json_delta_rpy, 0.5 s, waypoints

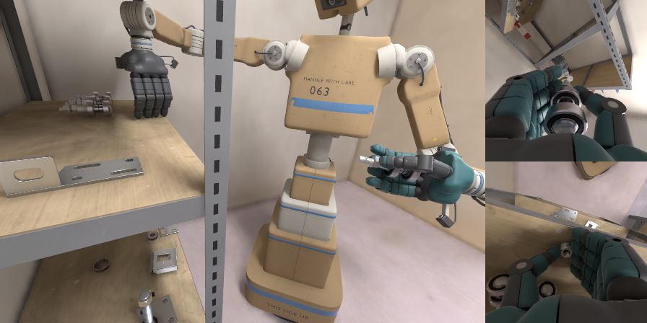R 404 -592 493, 1 0 -100, 49 87 1, 20, tips 0 -25 180, 43 21 183, 14 21 183, -14 21 183, -43 21 183. L 451 121 448, 11 -99 9, 81 14 57, 18, tips 0 26 178, 43 -18 184, 14 -18 184, -14 -18 184, -43 -18 184. Camera 1021 -76 648, -88 -25 -40, -30 95 7

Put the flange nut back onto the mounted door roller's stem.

{"right": {"position": {"x": 0.7, "y": 0.7, "z": -1.2}, "rotation": {"roll": 0.3, "pitch": -0.2, "yaw": 0.0}, "grip": 0.00, "thumb": {"thumb_x": 0.0, "thumb_y": 19.9, "thumb_z": -8.2}, "index": {"index_x": 0.0, "index_y": -8.4, "index_z": -3.2}, "middle": {"middle_x": 0.0, "middle_y": -9.4, "middle_z": -3.2}, "ring": {"ring_x": 0.0, "ring_y": -9.4, "ring_z": -3.2}, "little": {"little_x": 0.0, "little_y": -8.4, "little_z": -3.2}}, "left": {"position": {"x": 0.0, "y": -0.1, "z": 1.0}, "rotation": {"roll": 0.2, "pitch": 0.0, "yaw": 0.0}, "grip": 0.02, "thumb": {"thumb_x": 0.0, "thumb_y": -10.0, "thumb_z": -3.0}, "index": {"index_x": 0.0, "index_y": 6.8, "index_z": -2.4}, "middle": {"middle_x": 0.0, "middle_y": 5.3, "middle_z": -1.3}, "ring": {"ring_x": 0.0, "ring_y": 5.3, "ring_z": -1.3}, "little": {"little_x": 0.0, "little_y": 6.8, "little_z": -2.4}}}
